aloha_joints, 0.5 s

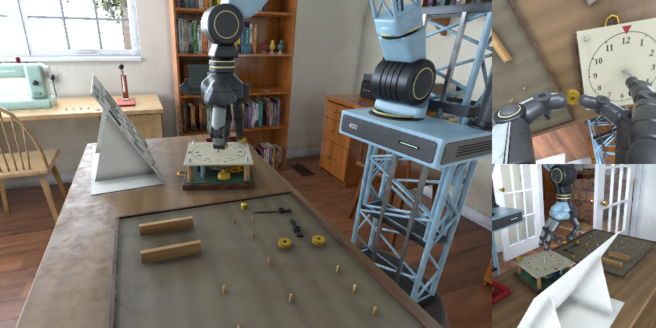R joints -4 23 -9 114 4 44 115, 622 -41 141, 0 -1 -100, -55 -84 1, 18, tips 0 -23 158, 30 96 176, 0 18 161, -30 95 176. Torso joints 475. Base. Camera 912 663 396, -42 -83 -38, -89 45 2
[-0.066, 0.406, -0.159, 1.996, 0.078, 0.761, 2.009, 0.12, 0.000, -0.023, 0.158, 0.030, 0.096, 0.176, 0.000, 0.018, 0.161, -0.030, 0.095, 0.176, 0.475, 0.000, 0.000, 0.000]

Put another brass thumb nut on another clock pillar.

[0.124, 0.452, -0.179, 1.922, 0.075, 0.789, 1.815, 0.02, 0.000, -0.017, 0.155, 0.030, 0.095, 0.176, 0.000, 0.008, 0.156, -0.030, 0.095, 0.176, 0.476, 0.000, 0.000, 0.000]
